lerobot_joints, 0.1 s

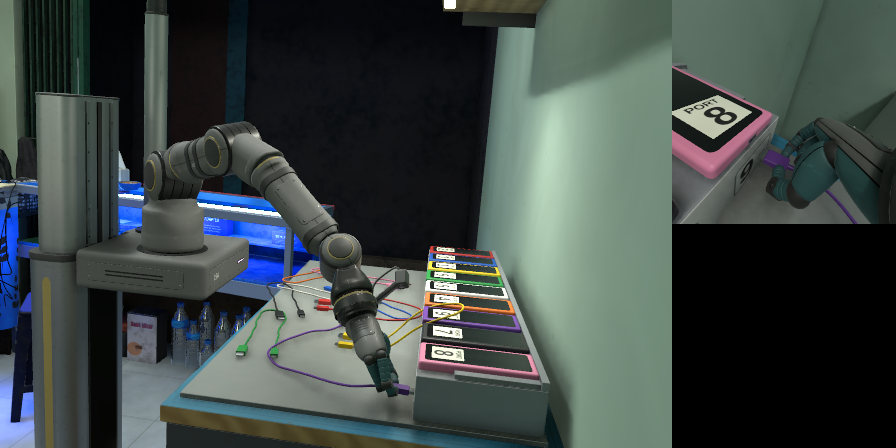R joints 43 66 11 59 113 -21 -68, 583 -422 880, 48 1 -88, 4 -100 1, 5, tips 14 26 90, 15 51 91, 5 37 55. Torso joints 588. Base. Camera 618 -1233 1250, -16 97 -17, 98 17 6
{"j1.pos": 43.1, "j2.pos": 65.9, "j3.pos": 10.7, "j4.pos": 59.4, "j5.pos": 113.0, "j6.pos": -20.5, "j7.pos": -68.0, "grip.pos": 6, "thumb_x.pos": 14.3, "thumb_y.pos": 26.4, "thumb_z.pos": 90.5, "index_x.pos": 15.0, "index_y.pos": 50.7, "index_z.pos": 91.4, "middle_x.pos": 5.5, "middle_y.pos": 37.1, "middle_z.pos": 54.7, "t1.pos": 587.5, "forward.pos": 0.0, "left.pos": 0.0, "turn_left.pos": 0.0}

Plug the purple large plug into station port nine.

{"j1.pos": 41.9, "j2.pos": 67.9, "j3.pos": 11.6, "j4.pos": 55.4, "j5.pos": 114.9, "j6.pos": -25.2, "j7.pos": -67.5, "grip.pos": 0, "thumb_x.pos": 18.3, "thumb_y.pos": 48.3, "thumb_z.pos": 77.5, "index_x.pos": 20.0, "index_y.pos": 30.6, "index_z.pos": 76.4, "middle_x.pos": 5.2, "middle_y.pos": 38.1, "middle_z.pos": 53.0, "t1.pos": 587.5, "forward.pos": -0.2, "left.pos": -0.1, "turn_left.pos": 0.0}
